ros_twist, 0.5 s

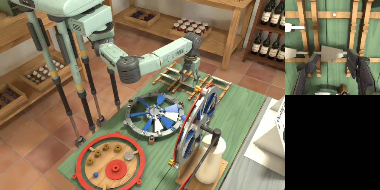R 667 164 60, 1 0 -100, 100 -4 1, 72. Base. Camera 1052 -776 907, -44 58 -69, 82 56 -5

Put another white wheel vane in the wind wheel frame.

twist: {linear: {x: 0.001, y: 0.000, z: -0.027}, angular: {x: 0.00, y: 0.00, z: 0.00}}
gripper: {position: 0.054}
cmd_vel: {linear: {x: 0.000, y: 0.000}, angular: {z: 0.000}}
